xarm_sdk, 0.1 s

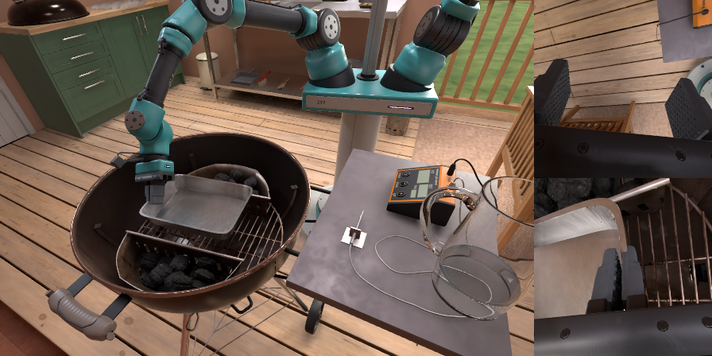R 759 -525 745, 68 21 -71, -3 -95 -31, 4. L 580 337 1165, 41 6 -91, -53 -80 -29, 94. Camera 1211 -50 1255, -74 -25 -62, -28 96 -5
right.set_servo_cartesian([758.9, -525.2, 744.9, -156.2, -39.4, -17.6])
right.set_gripper_position(36)
left.set_servo_cartesian([580.0, 336.9, 1165.5, -162.1, -17.4, -38.9])
left.set_gripper_position(850)

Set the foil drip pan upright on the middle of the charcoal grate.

right.set_servo_cartesian([760.0, -524.3, 719.9, -156.1, -39.5, -17.7])
right.set_gripper_position(14)
left.set_servo_cartesian([579.9, 336.9, 1165.5, -162.1, -17.4, -38.9])
